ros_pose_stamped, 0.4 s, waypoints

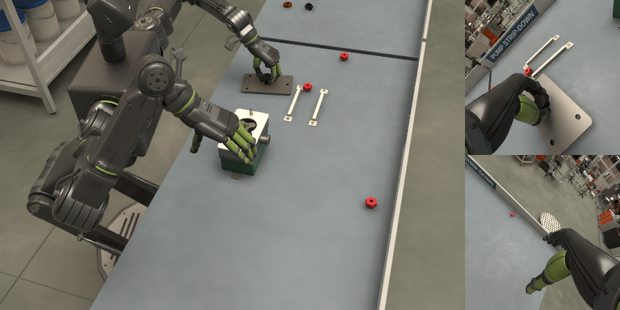R 378 -354 356, 0 0 -100, 100 0 0, 96, tips 15 -12 123, 21 106 124, 4 106 125, -13 107 122, -28 104 102. L 386 312 25, 0 0 -100, -96 28 0, 14, tips 15 -31 124, 24 -61 125, 5 -59 125, -9 -40 60, -19 -35 59. Base. Camera 565 -1064 1092, -16 68 -72, 98 16 -7
right_pose: {position: {x: 0.3784, y: -0.3539, z: 0.3559}, orientation: {x: -0.707, y: -0.707, z: 0.001, w: 0.001}}
right_gripper: {position: 0.0960}
right_thumb: {thumb_x: 0.0149, thumb_y: -0.0120, thumb_z: 0.1231}
right_index: {index_x: 0.0211, index_y: 0.1056, index_z: 0.1242}
right_middle: {middle_x: 0.0039, middle_y: 0.1063, middle_z: 0.1253}
right_ring: {ring_x: -0.0125, ring_y: 0.1067, ring_z: 0.1216}
right_little: {little_x: -0.0281, little_y: 0.1043, little_z: 0.1022}
left_pose: {position: {x: 0.3855, y: 0.3119, z: 0.0251}, orientation: {x: 0.600, y: -0.800, z: 0.000, w: 0.003}}
left_gripper: {position: 0.0142}
left_thumb: {thumb_x: 0.0154, thumb_y: -0.0309, thumb_z: 0.1238}
left_index: {index_x: 0.0237, index_y: -0.0609, index_z: 0.1253}
left_middle: {middle_x: 0.0053, middle_y: -0.0593, middle_z: 0.1247}
left_ring: {ring_x: -0.0094, ring_y: -0.0402, ring_z: 0.0597}
left_little: {little_x: -0.0191, little_y: -0.0352, little_z: 0.0593}
base: {forward: 0.0000, left: 0.0000, turn_left: 0.000}

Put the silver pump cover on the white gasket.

right_pose: {position: {x: 0.3784, y: -0.3537, z: 0.3559}, orientation: {x: -0.707, y: -0.707, z: 0.001, w: 0.001}}
left_pose: {position: {x: 0.3926, y: 0.2841, z: 0.0801}, orientation: {x: 0.655, y: -0.756, z: -0.001, w: 0.000}}
left_gripper: {position: 0.0000}
left_thumb: {thumb_x: 0.0177, thumb_y: -0.0526, thumb_z: 0.1160}
left_index: {index_x: 0.0220, index_y: -0.0486, index_z: 0.1212}
left_middle: {middle_x: 0.0055, middle_y: -0.0503, middle_z: 0.1207}
left_ring: {ring_x: -0.0095, ring_y: -0.0402, ring_z: 0.0591}
left_little: {little_x: -0.0186, little_y: -0.0357, little_z: 0.0592}
base: {forward: 0.0000, left: 0.0002, turn_left: 0.000}
